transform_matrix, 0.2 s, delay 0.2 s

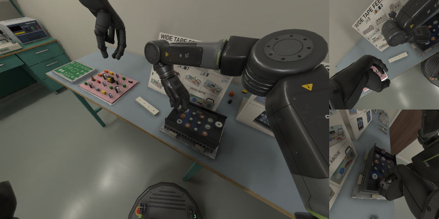R 467 -25 96, -1 0 -100, -72 -69 0, 19, tips 15 31 124, 24 65 125, 6 65 125, -10 42 56, -21 41 51. L 485 198 302, -36 23 -91, -82 40 42, 23, tips 15 -28 124, 23 -66 125, 7 -66 126, -10 -41 66, -21 -40 59. Base. Head 4 42. Camera 150 8 452, 63 5 -77, 7 -100 -1
right matrix: 0.692 -0.722 -0.005 0.467 -0.722 -0.692 0.002 -0.025 -0.005 0.003 -1.000 0.096; gripper: 0.019; thumb: 0.015 0.031 0.124; index: 0.024 0.065 0.125; middle: 0.006 0.065 0.125; ring: -0.010 0.042 0.056; little: -0.021 0.041 0.051
left matrix: -0.457 -0.816 -0.355 0.485 -0.888 0.397 0.231 0.198 -0.047 0.421 -0.906 0.302; gripper: 0.023; thumb: 0.015 -0.028 0.124; index: 0.023 -0.066 0.125; middle: 0.007 -0.066 0.126; ring: -0.010 -0.041 0.066; little: -0.021 -0.040 0.059
base: 0.000 0.000 0.000
head: 0.071 0.732

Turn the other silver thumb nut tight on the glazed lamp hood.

right matrix: -0.122 -0.992 0.001 0.467 -0.992 0.122 0.001 -0.027 -0.001 -0.001 -1.000 0.096; gripper: 0.004; thumb: 0.016 0.040 0.121; index: 0.023 0.061 0.124; middle: 0.006 0.060 0.123; ring: -0.010 0.043 0.056
left matrix: -0.457 -0.816 -0.355 0.485 -0.888 0.396 0.232 0.198 -0.048 0.421 -0.906 0.302; middle: 0.007 -0.065 0.125
